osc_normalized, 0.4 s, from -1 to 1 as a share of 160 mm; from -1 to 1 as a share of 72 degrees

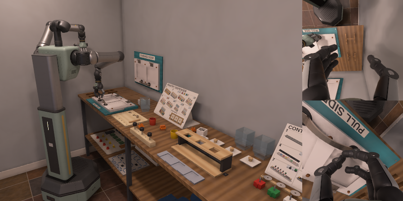R 403 -110 899, 0 1 -100, -18 98 1, 33, tips 0 -27 145, 23 -13 126, 0 24 147, -23 -13 126. L 578 192 1272, -1 0 -100, 63 77 -1, 76, tips 0 48 145, 23 -46 147, 0 -46 146, -23 -46 147. Base. Camera -1442 -1523 1619, 86 39 -32, 41 -91 0

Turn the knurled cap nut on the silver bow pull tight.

[0.000, -0.001, 0.004, 0.002, -0.004, 0.642, 0.48, 0.000, 0.000, 0.000, 0.000, 0.000, 0.000, 0.000, 0.000, 0.000, 0.000, 0.000, 0.000, 0.000, 0.000, 0.000, 0.000, 0.000, 0.000, -0.21, 0.000, 0.000, 0.000, 0.000, 0.000, 0.000, 0.000, 0.000, 0.000, 0.000, 0.000, 0.000, 0.000, 0.000, 0.000]
